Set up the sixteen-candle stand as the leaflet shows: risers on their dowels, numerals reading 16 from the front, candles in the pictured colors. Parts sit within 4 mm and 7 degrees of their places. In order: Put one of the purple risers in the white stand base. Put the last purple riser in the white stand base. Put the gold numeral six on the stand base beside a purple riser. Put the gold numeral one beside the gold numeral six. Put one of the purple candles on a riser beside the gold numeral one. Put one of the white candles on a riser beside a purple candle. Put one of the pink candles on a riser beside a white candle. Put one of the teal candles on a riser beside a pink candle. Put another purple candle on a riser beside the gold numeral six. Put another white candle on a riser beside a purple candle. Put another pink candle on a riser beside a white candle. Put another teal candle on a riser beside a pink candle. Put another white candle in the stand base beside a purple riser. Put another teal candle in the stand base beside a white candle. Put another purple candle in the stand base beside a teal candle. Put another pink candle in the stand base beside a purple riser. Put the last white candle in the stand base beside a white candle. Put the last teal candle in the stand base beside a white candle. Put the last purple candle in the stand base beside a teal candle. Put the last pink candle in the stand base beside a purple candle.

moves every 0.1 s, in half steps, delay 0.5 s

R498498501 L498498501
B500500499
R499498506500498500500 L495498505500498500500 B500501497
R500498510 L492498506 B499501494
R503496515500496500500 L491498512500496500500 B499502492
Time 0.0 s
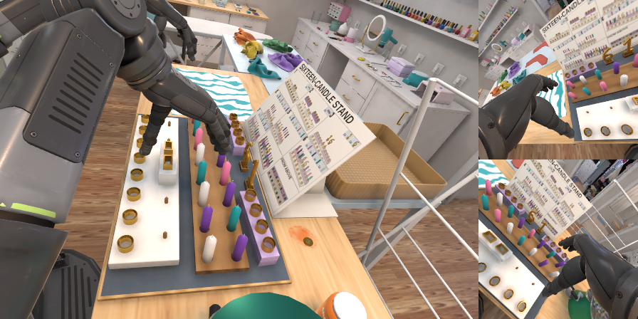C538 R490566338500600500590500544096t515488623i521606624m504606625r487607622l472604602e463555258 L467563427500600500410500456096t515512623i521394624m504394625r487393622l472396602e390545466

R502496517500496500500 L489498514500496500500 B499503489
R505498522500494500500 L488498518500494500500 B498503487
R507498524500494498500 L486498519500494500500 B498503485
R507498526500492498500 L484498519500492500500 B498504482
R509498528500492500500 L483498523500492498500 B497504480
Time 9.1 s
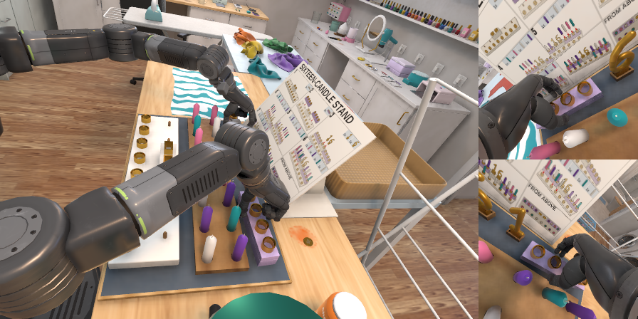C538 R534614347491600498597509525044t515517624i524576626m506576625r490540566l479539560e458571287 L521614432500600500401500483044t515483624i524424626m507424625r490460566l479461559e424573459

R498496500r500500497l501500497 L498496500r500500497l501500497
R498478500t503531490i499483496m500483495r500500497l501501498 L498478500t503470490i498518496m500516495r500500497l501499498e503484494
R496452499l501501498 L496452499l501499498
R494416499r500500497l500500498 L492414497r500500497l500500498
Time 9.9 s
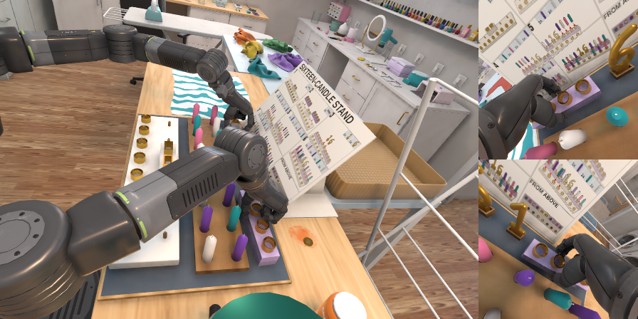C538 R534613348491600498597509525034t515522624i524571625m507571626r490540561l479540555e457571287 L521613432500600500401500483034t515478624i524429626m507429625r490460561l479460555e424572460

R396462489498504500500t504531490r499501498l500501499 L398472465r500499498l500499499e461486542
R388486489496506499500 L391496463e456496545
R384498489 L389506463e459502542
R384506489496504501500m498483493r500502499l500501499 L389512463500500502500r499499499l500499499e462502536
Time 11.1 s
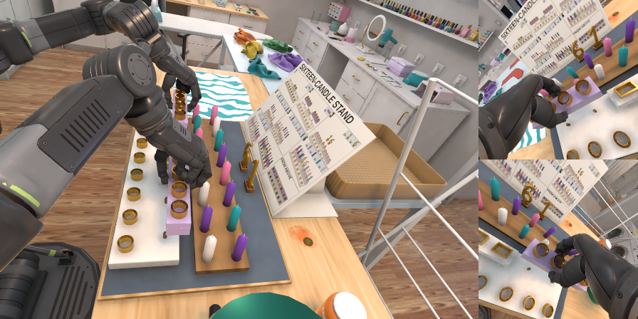C538 R485596343493600495598508518034t515522624i524571626m506571626r490543556l478542551e447559264 L473597416501600500401501483034t515478624i524430626m507429625r489458556l478458551e405563477

hold
hold
R498504500498498498500 L500502500500498500500
R498514500 L500506498498496500500
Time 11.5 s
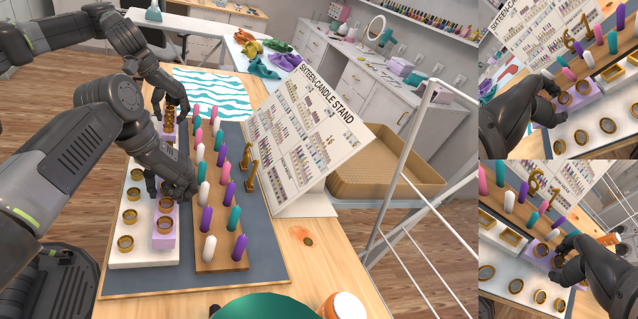C538 R484603343492600495598509517034t515522624i524571626m506571626r490543556l478542551e448562263 L471603415500600500401500483034t515478624i524430626m507429625r489458556l478458551e404566478

R496518499498498498500 L498512498
R498514500 L498512500
R498514500 L498514500
R496514499 L498514500
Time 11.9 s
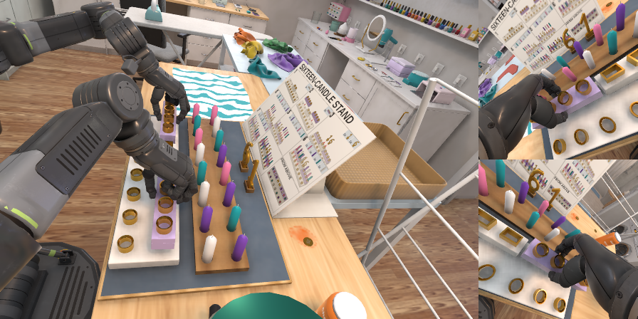C538 R484603343492600495598509517034t515522624i524571626m506571626r490543556l478542551e448562263 L471603415500600500401500483034t515478624i524430626m507429625r489458556l478458551e404566478

R496512499 L498512500t504469490r500499500
R498510500 L498508500
L496504499
hold
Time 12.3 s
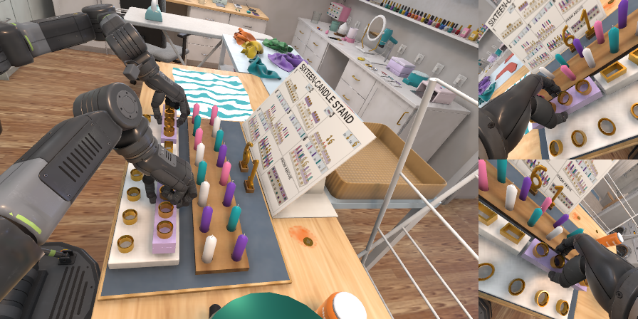C538 R484607343493600494598508518034t515522624i524571626m506571626r490543556l478542551e448563263 L471606415500600499402500481034t515478624i524430626m507429625r489458556l478458551e405567478

hold
hold
R498500500t501516496i499492498m500492497 L498498498t502484496i499508498m499508497
Rt500501500i500499500m500499500 L498500498t499500500i500501500m500501500
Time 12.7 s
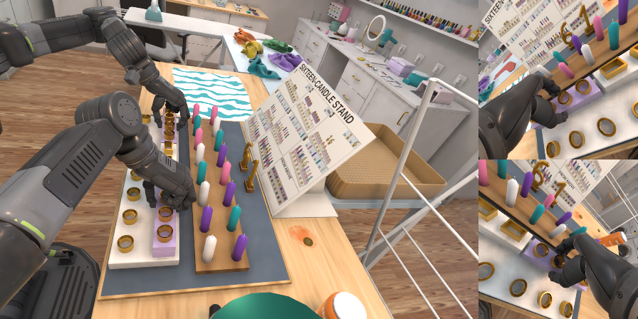C538 R484610343493600494598508518034t515522624i524571626m506571626r490543556l478542551e448565263 L471610415500600499402500481034t515478624i524430626m507429625r490457556l478458551e404569478

Rt500499500i500501500m500501500 L498498500t500501500i500499500m500499500
R496496499t500499500i500502500m500502500 L498496500t500501500i500498500m500498500
Rt500499500i500502500m500502500 L498494500t500501500i500498500m500498500
R498494500t500498500i500502500m500502500 Lt500502500i500498500m500498500
R498494500t500494500i500506500m500506500r500498504l501498502 L498494500t500506500i500494500m500494500r500502503l501502502
R498490498t500496500i500505500m500505500r500499504l500499502 L498490500t500504500m500495500r500503504l500501503
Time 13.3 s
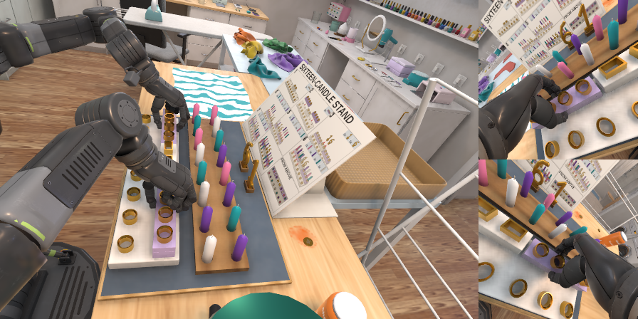C538 R484610343493600494598508518036t515521624i524571626m506571626r490543556l478542551e448565263 L471610415500600499402500481036t515479624i524429626m507429625r490457556l478458551e405569478

R498476498i500503500r500498507l501498506 L500474498i500497500r500502506l501502506
R497458495500498500500t500505500i499495500m500495500r500499508l500498507 L507456495t500495500i500505500m499504500r500501508l501502507
R493436491500494500500t500507500i499489500m500489500r500499506 L533440487t500491500i500510500m499510500
R491418482502490498500i500494500m500494500l500500503 L560438480t500496500i500502500m500502500r500500503e541464458
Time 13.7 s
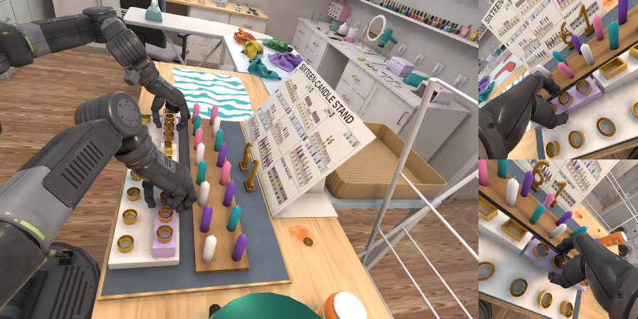C538 R484610343493600494598508518041t515519625i524574626m506574626r490543556l478542551e448565263 L471609415500600499402500481040t515482625i524426626m507426626r490457556l478458551e405569478

R487410467505482497500t500505500i500494500m500494499 L584456471t501486497i499506498m500506498r500499499l500499499
R483414455505476497500t500504500 L597476468t500497500i500504500m500504500r501500500l500499500
R479424446505470497500t500504500 L603488465502502500500t500497500r500500501
R477432445507468497500t500505499i500496499m500497499 L605490465t500498500i500501500m500502500r500500501
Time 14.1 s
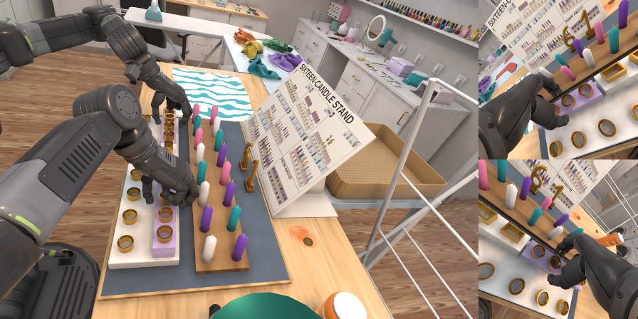C538 R484605343493600494598508519047t515516625i524578626m506578626r490541563l479539557e448563263 L472605414500600499402500481047t515485625i524423626m507422626r490460563l479461557e405567477

R477438445507468497500t500502500i500499500m500499500 L605492467t501483496i499508498m500508497r500500498l500500498e556496420
R478444450505470497500 L603492467t500499500i500502500m500502500r500500499l500501500e553492412
R482456463505478497500 L603492469501500496500t500495499i500504499m500504499r500500498l500500499
R486470475502484498500 L596492470t499509502i500496501m500496501r500500501l500500501
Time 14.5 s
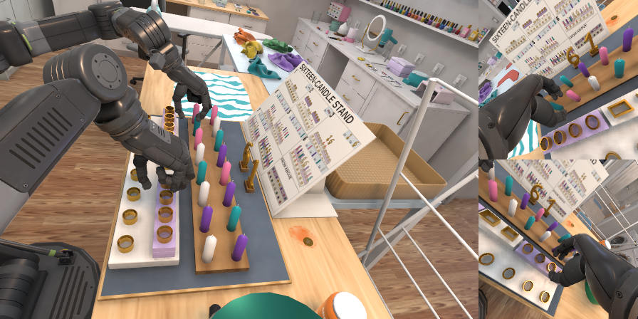C538 R481586335496600495594505533030t515524625i524568626m506568625r490540566l479539560e440558253 L491595409499600499402499481027t515474624i524432625m506431625r490460565l479461559e419562463

R492484488 L577494478m500497501
R496492497500498500500 L553496487i500496501
L527498496r500500501
hold
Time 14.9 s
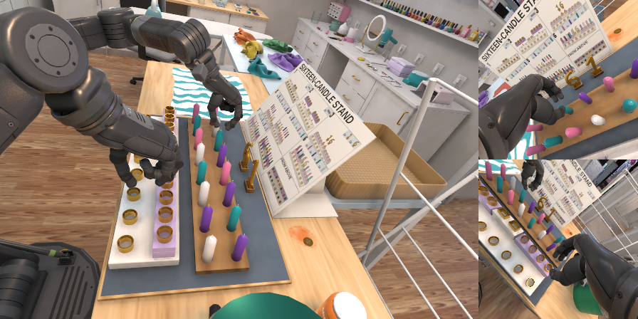C538 R477576325499600499586502551026t515526624i524567626m506567625r490540566l479539560e434559245 L510594402499600500402499482013t516465622i523437624m506437624r490460565l478461558e428561450

hold
L496498501
hold
hold
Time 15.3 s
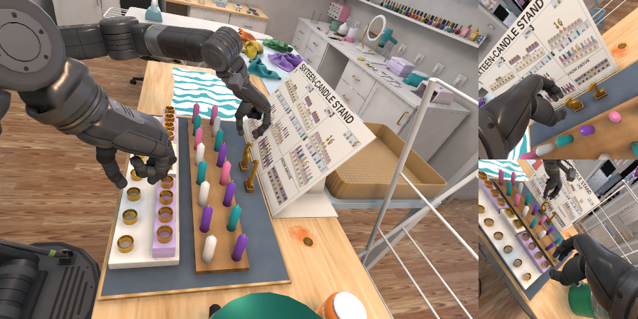C538 R476572322500600500582500557026t515526625i524567626m506567625r490540566l479539560e431560243 L527593397499600500402499482025t515473624i523433625m506433625r490460566l478461559e435561432

hold
L497498504
hold
hold
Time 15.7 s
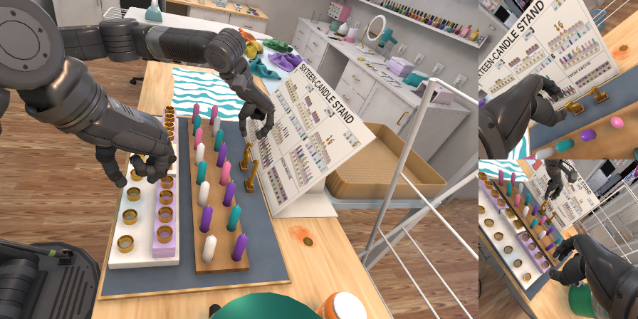C538 R476572322500600500582500557026t515526625i524567626m506567625r490540566l479539560e431560243 L528593397500600500402500482026t515473624i523433625m506433625r490460566l478461559e436561431

hold
L495512503
L497530504
L497548504
L498554502500502500500t500498500i500503500m500503500
L498546502t500495500i500505500m500505500
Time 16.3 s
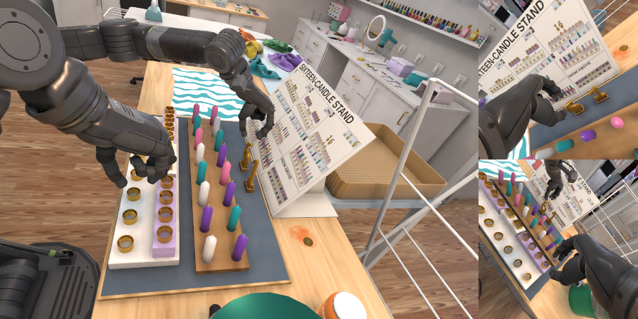C538 R476572322500600500582500557026t515526625i524567626m506567625r490540566l479539560e431560243 L528593397500600500402500482026t515473624i523433625m506433625r490460566l478461559e436561431

L498536502i500505500m500505500e501512504
Lt500496500i500505500m500505500e500504500
L496504501t500497500i500505500m500505500
Lt500497500i500506500m500505500
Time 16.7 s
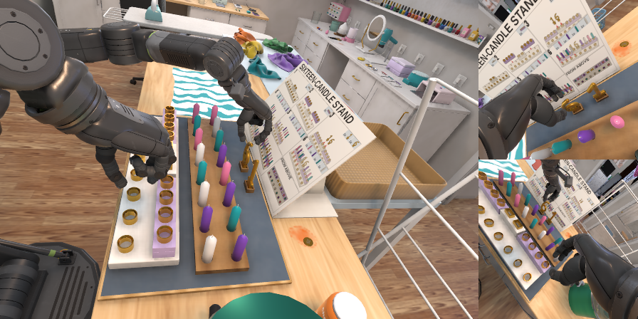C538 R476572322500600500582500557026t515526625i524567626m506567625r490540566l479539560e431560243 L528599398500600500402500482026t515473624i523433625m506433625r490460566l478461559e436564433

Lt500496500i500506500m500505500
Lt500496500i500506500m500505500
L498494502t501500500i500502500m500501500
L498478502t501495498i499503498m500502498r500500499
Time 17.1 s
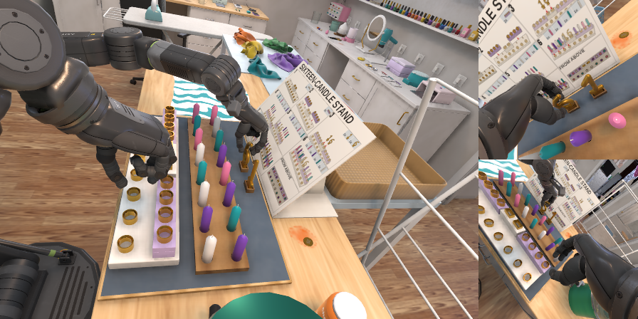C538 R476572322500600500582500557026t515526625i524567626m506567625r490540566l479539560e431560243 L528607397500600500401500483015t515469624i523438626m506438625r490460566l478461559e436568434

L496454501t501490497i499504498m500503498r500500497l501500498
L490424498t501487496i499505498m499505498
L481408493i499506498m499505498r500500497l501499497
L462406484i499507498r500500497
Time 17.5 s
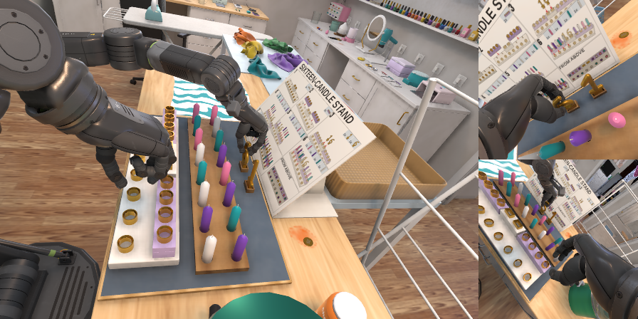C538 R476572322500600500582500557026t515526625i524567626m506567625r490540566l479539560e431560243 L528607397500600500401500483008t515467625i524444626m506444626r490460566l478461559e436568435

L442420472r500500497l500500498e484450511
L421444462500500498500r500500497l500500498
L408470456
L400488453m500506497r500499497l500499498
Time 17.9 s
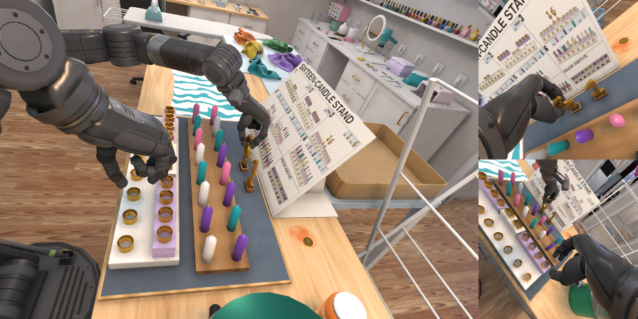C538 R476572322500600500582500557026t515526625i524567626m506567625r490540566l479539560e431560243 L527596397500600500401500483007t515466624i524444626m506444626r490460563l479461557e435562433

L400496453500500500500
L400500453r500499498l500499498e487486518
Re498498500 L401502451500500500500e490482509
L404502454m500505498r499499498l500499498e494482497
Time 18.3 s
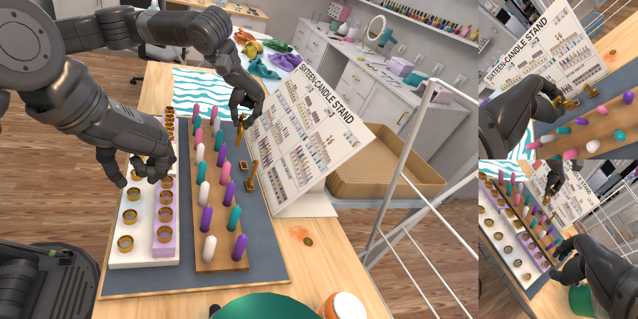C538 R476572322500600500582500557026t515526625i524567626m506567625r490540566l479539560e431560243 L517582391501600500401501483006t515466624i524444626m506444625r490460560l479460555e432554436

L412500457500500500500
L436512469
L464520484r500498500
L487516496
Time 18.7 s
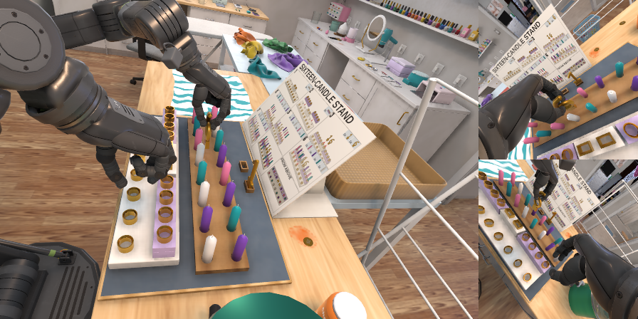C538 R476572322500600500582500557026t515526625i524567626m506567625r490540566l479539560e431560243 L494581380503600500402503483006t515466624i524445626m506444625r490459558l478459552e428551443

hold
hold
hold
L498500500498498502500
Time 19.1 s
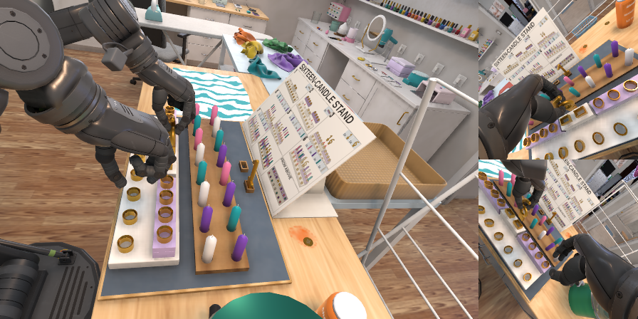C538 R476572322500600500582500557026t515526625i524567626m506567625r490540566l479539560e431559243 L480582372504600501402504483006t515466624i524445626m507444625r490458556l478458551e428549442

L500504500497496506500
L502506502495496507500
L502506502495496505500
L500508502
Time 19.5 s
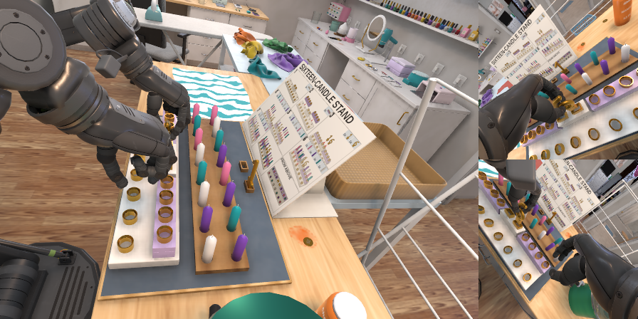C538 R476572322500600500582500557026t515526625i524567626m506567625r490540566l479539560e431559243 L478585372503600501402503483006t515466624i524445626m507444625r490457556l478458551e428550442

L498510502
L498514502500500500500
L498514502
L498514502
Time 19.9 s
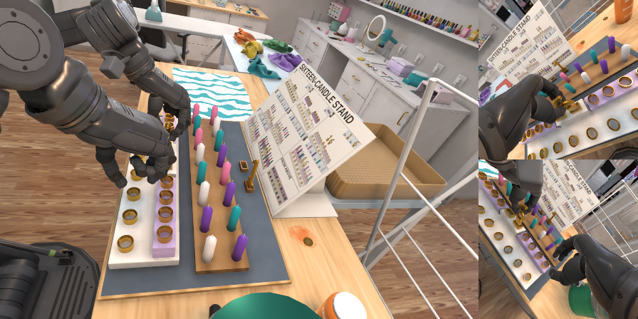C538 R476572322500600500582500557026t515526625i524567626m506567625r490540566l479539560e431559243 L478586371500600499402499481006t515466624i524445626m507444625r490457556l478458551e429551442

L497512504
hold
L498500502
hold
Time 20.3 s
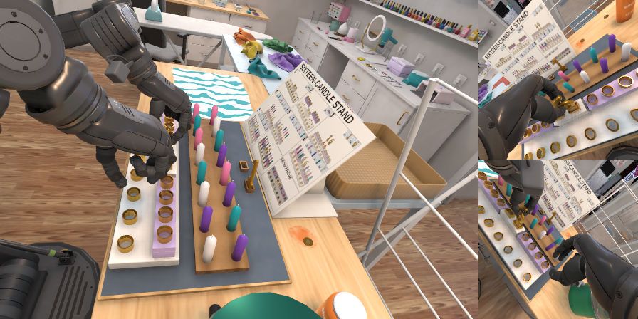C538 R476572322500600500582500557026t515526625i524567626m506567625r490540566l479539560e431559243 L479588371499600497402498480006t515466624i524445626m507444625r490457556l478458551e429552442

Lt502488496i498507497
hold
Lt501494499i499503499m499503499
L498500502t500501500i501500500m500500501
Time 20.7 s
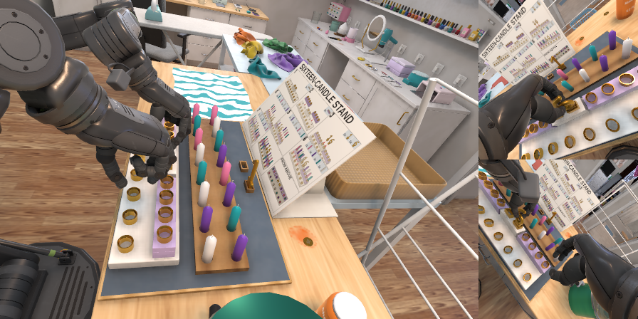C538 R476572322500600500582500557026t515526625i524567626m506567625r490540566l479539560e431559243 L479591371498600498402498480006t515466624i524445626m507444625r490457556l478458551e430554442

Li500499500m500499500
Lt500501500i500498500m500498500
L498496502t500502500i500498500m500497499
L498494502t500503500i500497500m500497500
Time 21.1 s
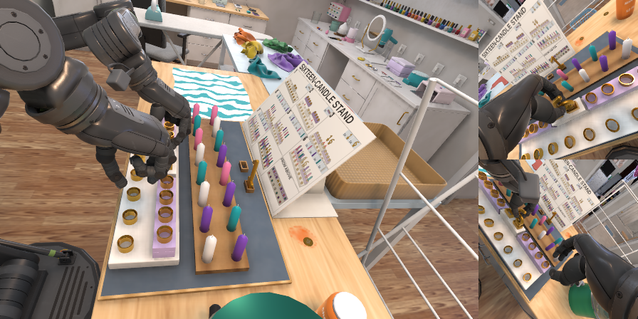C538 R476572322500600500582500557026t515526625i524567626m506567625r490540566l479539560e431559243 L479591371498600498402498480006t515466624i524445626m507444625r490457556l478458551e430554442

L498492502t500508500i500490500m500490500r500502503l501502502
Lt500506500r500501503l500501503
L495484505t500502500i499495500m500496500r500502506l501502506
L494470511500502500500t500502500i499496500m500497500l500501504
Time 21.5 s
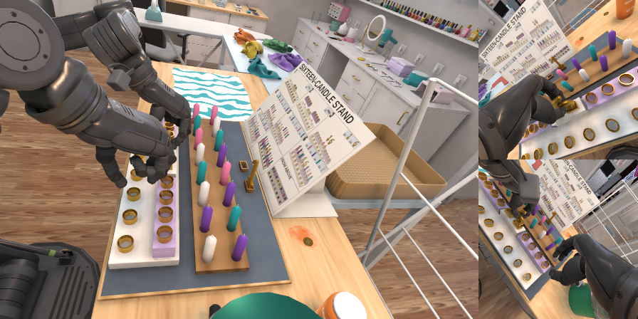C538 R476572322500600500582500557026t515526625i524567626m506567625r490540566l479539560e431559243 L479591371498600498402498480010t515468624i524443626m507443626r490457556l478458551e430554442

R504500511500502498500 L486462532500506500500t500501500r500500504
R520506526500504498500 L475464563500512500500r500500502l500500502e465490561
R539514545501508496500 L469472588500518498500r500500502
R560522565501514494500 L465476600500520498500
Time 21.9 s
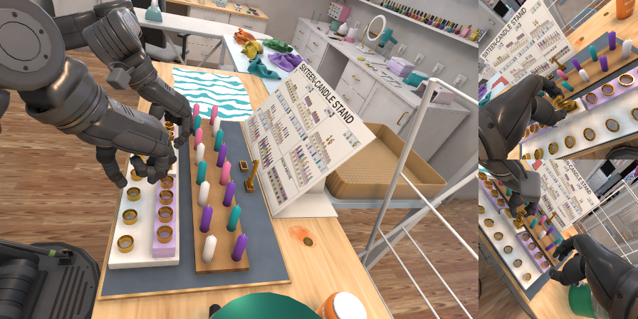C538 R476572322500600500582500557026t515526625i524567626m506567625r490540566l479539560e431559243 L479590371498600497402498480024t515474624i524435626m507434626r490458558l478460553e430554442

R571526575503516492500 L463478599500520500500r500500502l500500501
R574528577503518492500 L463478599502520500500r500501501
R574528577503518492500e547492573 L463478597502520500500r500501501l501500501e426518581
R574528577503518492500 L464478595502520500500
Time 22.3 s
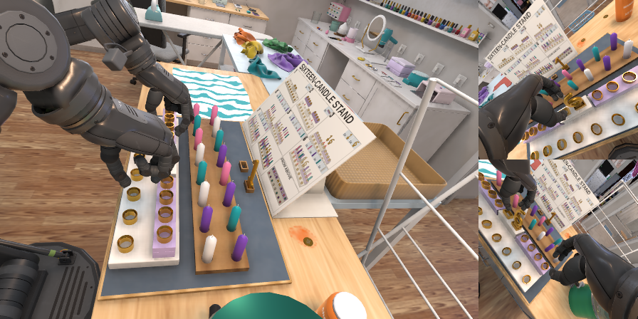C538 R478572323501600500583499556026t515526625i524567626m506567625r490540566l479539560e432559244 L476584377498600498401498484029t515475624i523431626m507432626r490459563l478461557e426552448

R574528577504518490500 L463476597500520498500
R576530578504518490500 L463478599500520498500
R578528578504518490500 L465478598502520500500
R578528578503518492500 L466480592502518500500
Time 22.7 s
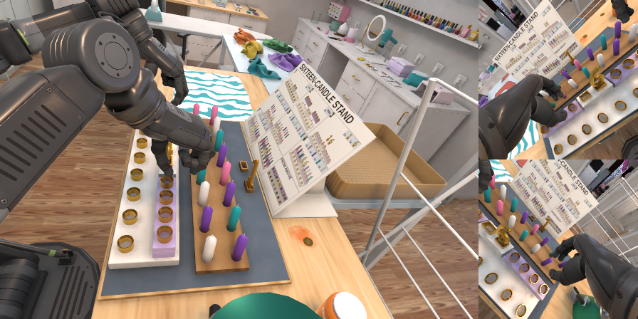C538 R492578338504600502588495547026t515526625i524567626m506567625r490540566l479539560e443559256 L469580398499600499400499498029t515475624i523431626m507431626r490459565l478461559e413555467

R577528576503518492500 L471482576500516500500
R575528573503518492500 L476486557500512500500
R563522561501516492500 L485490532502508500500
R545516544501512492500 L494494511
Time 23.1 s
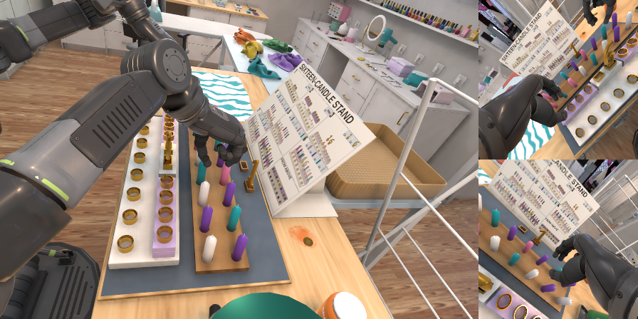C538 R508584355509600503593490535026t515526625i524567626m506567625r490540566l479539560e451558273 L462576419500600499401500513029t515475624i523431626m507431626r490460566l479461559e397560481

R528508525
R513502508503502496500
hold
hold
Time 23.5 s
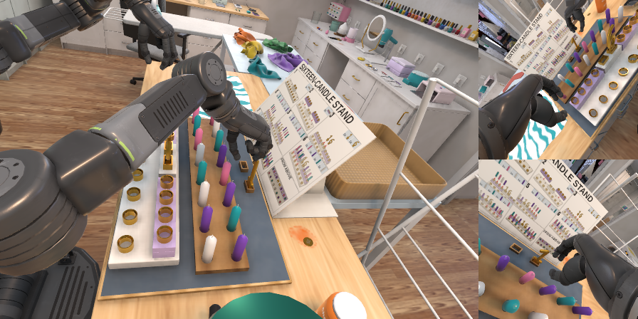C538 R525590371514599503596486523026t515526625i524567626m506567625r490540566l479539560e457560295 L456572435500600499403500524029t515475624i523431626m507431626r490460566l479461559e384565488

hold
hold
hold
L499498496
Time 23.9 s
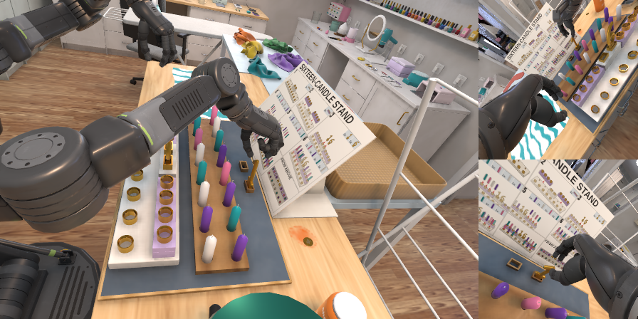C538 R532593378517599503597483517026t515526625i524567626m506567625r490540566l479539560e457562305 L456572437500600500403500526029t515475624i523431626m507431626r490460566l479461559e383565488

R499496496 L499498494
hold
hold
hold
R498514498500502500500
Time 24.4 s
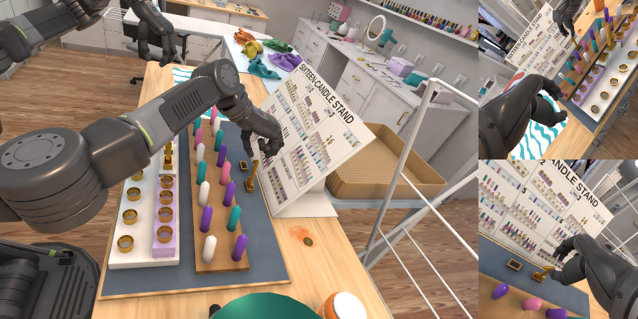C538 R532593378517598503597482518026t515526625i524567626m506567625r490540566l479539560e457562305 L455572437500600500403500526029t515475624i523431626m507431626r490460566l479461559e383565488

R498530498t500503500i500496500m500498500
R499538496t500506500i500493500m500495500
R499532496
R498518498t500505500i500493500m500495500
R498506498t500505500i500493500m500495500
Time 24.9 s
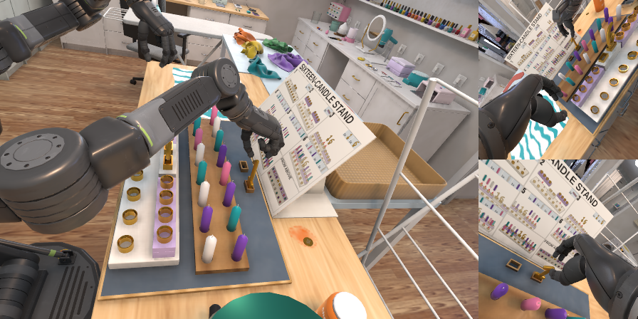C538 R532593378517598503597482517026t515526625i524567626m506567625r490540566l479539560e457562305 L456572437500600500403500526029t515475624i523431626m507431626r490460566l479461559e384565488

Rt500505500i500493499m500495500
Rt500505500i500493499m500495500
Rt500500499i500498499m500495500
R498494498m500495500
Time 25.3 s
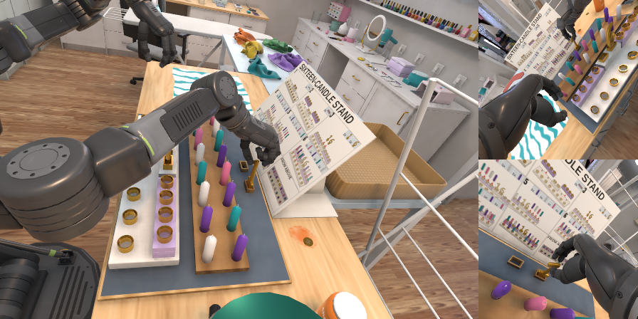C538 R532600378517598503597483517015t515531625i524560626m506563625r490540566l479539560e458565304 L456572437500600500403500526029t515475624i523431626m507431626r490460566l479461559e384565488

R498478498t500506498i499496499m500499499
R496454499t501512498i499495499m500499499r500500499l500500499
R490426498t501516496i498493498m500498498r500500497l501500497
R480406501t501514496
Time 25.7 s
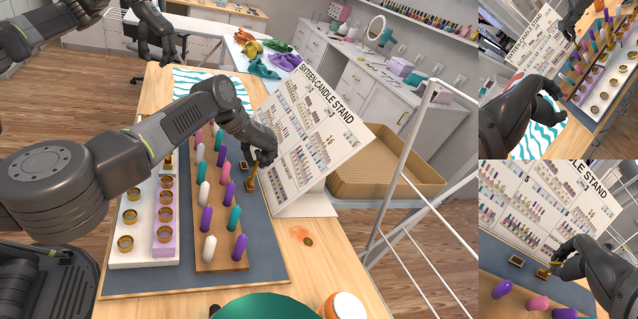C538 R532601378517598503597482517007t515534625i524555626m506557625r490540566l479539560e458565304 L456572437500600500403500526029t515475624i523431626m507431626r490460566l479461559e384565488

R457404503t501512496i498492497m500495497r500500497l501501497
R434418507r500500497l501500497
R414446508500500498500r500500497l500500498
R399470511t502513496r500500497l500500498
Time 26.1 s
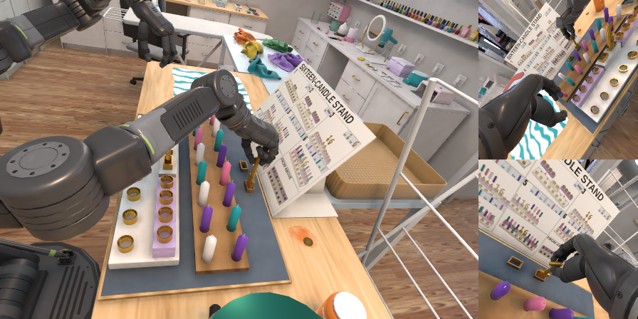C538 R532597378517598503597483517006t515534625i524555626m506556626r490540566l479539560e458563305 L456572437500600500403500526029t515475624i523431626m507431626r490460566l479461559e384565488

R392488512500500498500t502514496i498492497m499494498r500500497l500500498
R390494512l500501498
R389500512500500500500t503514496r500501498l500501498
R390500514500500500500
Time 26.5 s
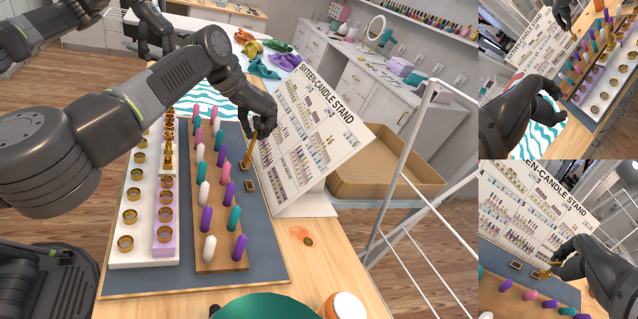C538 R524579379518598503597482517005t514535625i524554626m506556625r490540562l479540556e455554304 L456572437500600500403500526029t515475624i523431626m507431626r490460566l479461559e384565488

R392502512500500500500
R403502512500500498500r499501499l500501499
R430512508
R461520504
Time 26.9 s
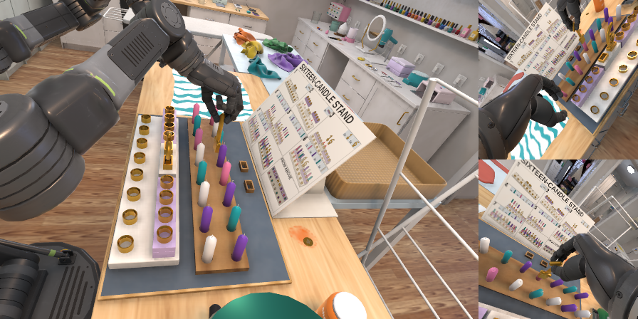C538 R503575382520598503597480517005t514535625i525554626m506556625r490540559l479540553e453549299 L456572437500600500403500526029t515475624i523431626m507431626r490460566l479461559e384565488

R484516499r500501499
hold
hold
hold
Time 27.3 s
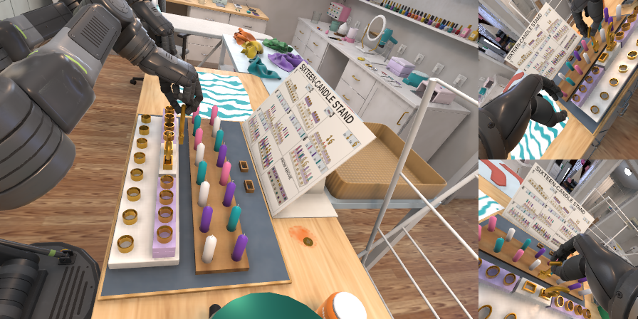C538 R481576384521598504596478517005t515535625i525554626m506556625r490541557l479541552e452545299 L456572437500600500403500526029t515475624i523431626m507431626r490460566l479461559e384565488

R498500498502504502500
R499502496504508503500
R499504496506510503500
R499504496506510503500
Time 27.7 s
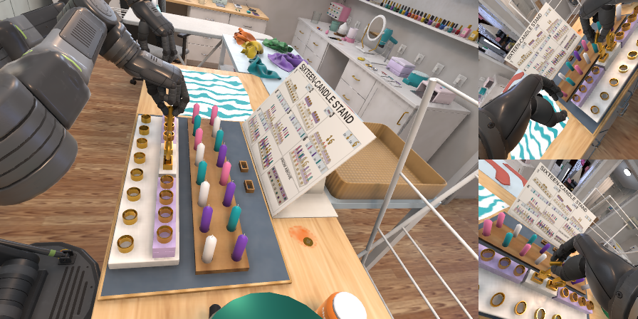C538 R476579385521598504596479517005t515535625i525554626m506556625r490542556l478542551e452545300 L456572437500600500403500526029t515475624i523431626m507431626r490460566l479461559e384565488

R499508496504506501500
R498512498
R498514498
R498514498
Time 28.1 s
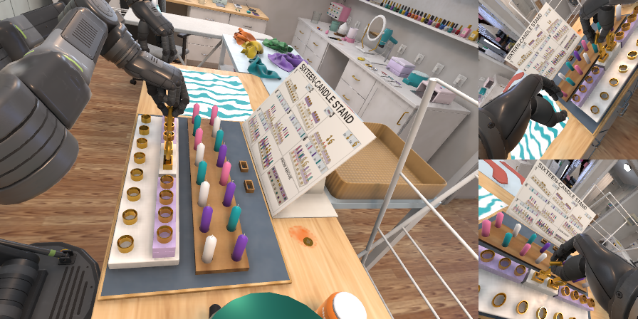C538 R476579385520598504597480513005t515535625i525554626m506556625r490542556l478542551e452545301 L456572437500600500403500526029t515475624i523431626m507431626r490460566l479461559e384565488

R498512498
R498510498
R498506498
hold
